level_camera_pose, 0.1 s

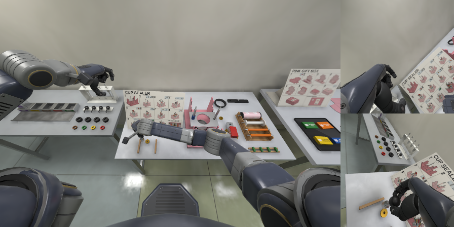R -189 642 335, 1 100 0, -66 1 75, 23, tips 15 26 124, 25 64 126, 6 64 126, -10 42 56, -22 42 51. L -266 316 393, 7 96 26, -25 26 -93, 41, tips 15 -9 117, 15 -85 118, 6 -43 74, -10 -40 66, -21 -39 59. Base. Head 0 52. Camera 1513, 0 79 61, 100 0 0
R453660334501600500434501575023t500500500i500500500m500500500r500500500l500500500 L433579348507596526475526407041t500500500i500500500m500500500r500500500l500500500 B500500500 E500500

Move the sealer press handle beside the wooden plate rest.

R440660333500600500428500570008t502521494i498489497m500490496 L434579348507596526475526407041t500501500r500500499l500501499 E499499
